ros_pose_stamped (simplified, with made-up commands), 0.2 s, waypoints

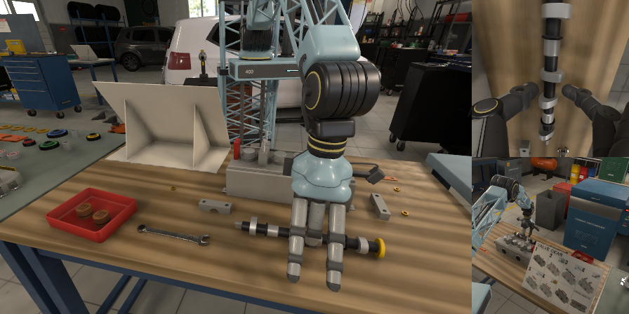R 905 -101 46, -1 -1 -100, 92 -40 0, 35, tips 0 -30 175, 30 125 157, 0 28 178, -30 125 157. Base. Camera 1221 -312 394, -87 16 -47, 18 98 0
pose: {position: {x: 0.9048, y: -0.1009, z: 0.0455}, orientation: {x: 0.837, y: 0.547, z: -0.005, w: 0.001}}
gripper: {position: 0.0352}
thumb: {thumb_x: 0.0000, thumb_y: -0.0302, thumb_z: 0.1754}
index: {index_x: 0.0303, index_y: 0.1245, index_z: 0.1572}
middle: {middle_x: 0.0000, middle_y: 0.0283, middle_z: 0.1783}
ring: {ring_x: -0.0303, ring_y: 0.1245, ring_z: 0.1571}
base: {forward: 0.0000, left: 0.0000, turn_left: 0.000}

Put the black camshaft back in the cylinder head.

pose: {position: {x: 0.9041, y: -0.1000, z: 0.0339}, orientation: {x: 0.837, y: 0.547, z: -0.004, w: 0.001}}
gripper: {position: 0.0350}
thumb: {thumb_x: 0.0000, thumb_y: -0.0303, thumb_z: 0.1753}
index: {index_x: 0.0303, index_y: 0.1240, index_z: 0.1573}
middle: {middle_x: 0.0000, middle_y: 0.0281, middle_z: 0.1779}
ring: {ring_x: -0.0303, ring_y: 0.1240, ring_z: 0.1574}
base: {forward: 0.0002, left: 0.0000, turn_left: 0.000}
